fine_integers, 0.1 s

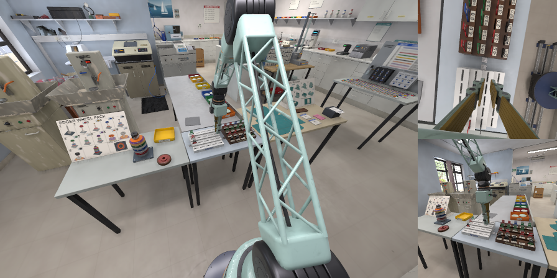R 867 -173 123, 0 -2 -100, -100 1 0, 18. Camera 60 182 787, 72 -25 -65, -33 -94 0
86658,-17303,12294,22099,-22221,222,1800

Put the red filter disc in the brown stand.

86695,-12009,12149,22161,-22279,45,1800
